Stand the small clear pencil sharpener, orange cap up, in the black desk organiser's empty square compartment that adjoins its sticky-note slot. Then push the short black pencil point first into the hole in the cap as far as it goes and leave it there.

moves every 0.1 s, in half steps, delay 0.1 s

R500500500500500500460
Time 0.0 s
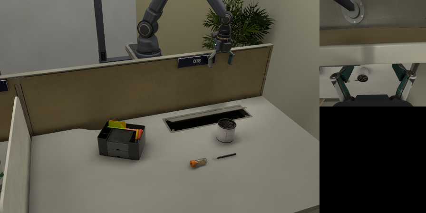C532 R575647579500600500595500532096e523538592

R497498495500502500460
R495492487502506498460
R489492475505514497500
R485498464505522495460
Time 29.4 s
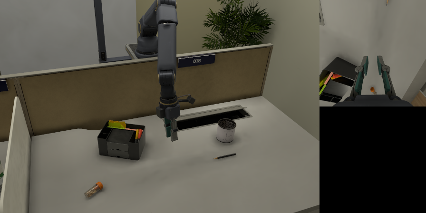C532 R514672474510599490549487414024e507569538

hold
hold
hold
hold
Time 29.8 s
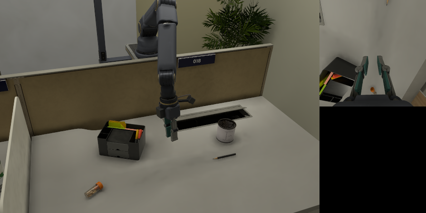C532 R514672474510599490549487414024e507569538

hold
hold
hold
hold
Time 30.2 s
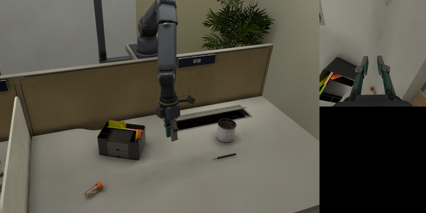C532 R514672474510599490549487414024e507569538

hold
hold
hold
hold
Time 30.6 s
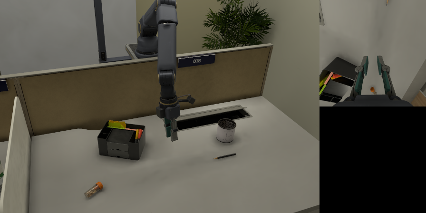C532 R514672474510599490549487414024e507569538

hold
hold
hold
hold
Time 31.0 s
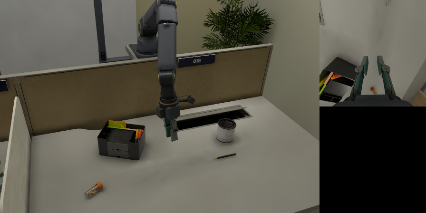C532 R514672474510599490549487414024e507569538

hold
hold
hold
hold
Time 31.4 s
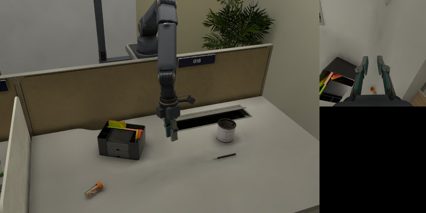C532 R514672474510599490549487414024e507569538

hold
hold
hold
hold
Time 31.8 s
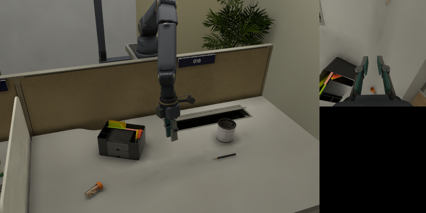C532 R514672474510599490549487414024e507569538

hold
hold
hold
hold
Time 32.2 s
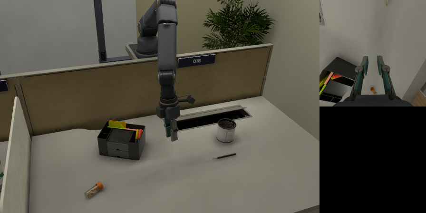C532 R514672474510599490549487414024e507569538

hold
hold
hold
hold
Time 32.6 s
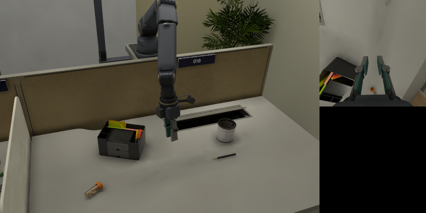C532 R514672474510599490549487414024e507569538

hold
hold
hold
hold
